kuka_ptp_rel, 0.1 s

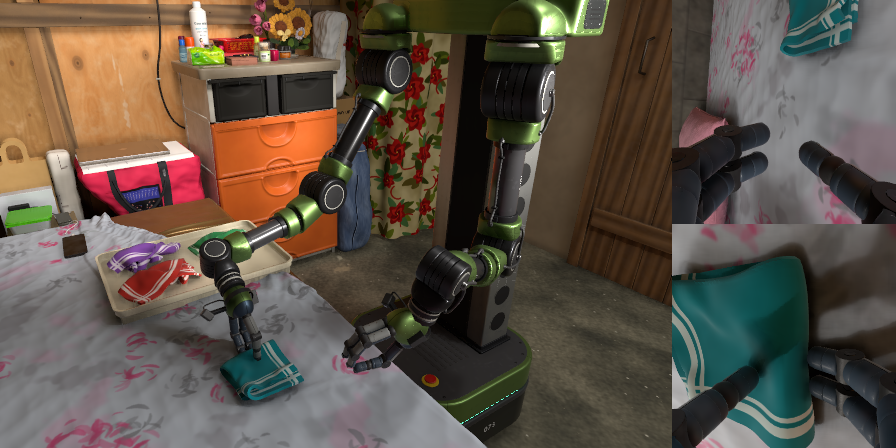R joints -9 31 52 67 -82 85, 621 31 495, -3 44 -90, 7 -89 -44, 34, tips 0 -27 145, 12 25 146, -12 25 146. L joints 23 -9 123 17 -102 -28, 509 282 601, 82 -25 -52, -54 -1 -84, 21, tips 0 19 146, 12 -18 146, -12 -18 146. Torso joints 309. Base. Camera 900 842 1192, -48 -77 -41, -85 53 0

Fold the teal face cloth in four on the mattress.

R: PTP_REL {A1 0.18, A2 0.28, A3 -1.12, A4 1.20, A5 -0.06, A6 -1.04}
R: GRIP(26.5)
R: SET_thumb({thumb_x 0.0, thumb_y 1.2, thumb_z 0.0})
L: GRIP(21.0)
